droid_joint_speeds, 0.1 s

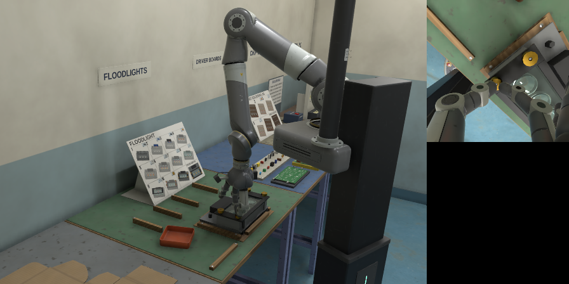R joints -27 53 10 140 40 -17 22, 286 174 110, 0 -1 -100, 94 -34 0, 2, tips 0 -14 174, 30 119 162, 0 11 177, -30 115 165. Torso joints 988. Base. Camera -790 1114 830, 76 -57 -31, -59 -81 4

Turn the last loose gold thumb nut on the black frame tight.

[0.45, 0.09, 0.37, 0.02, 0.67, -0.30, 1.19, 1.00, 0.000, 0.000, 0.000, 0.000, -0.021, 0.006, 0.000, -0.010, -0.010, 0.000, 0.000, 0.000, 0.000, 0.000, 0.000, 0.00]
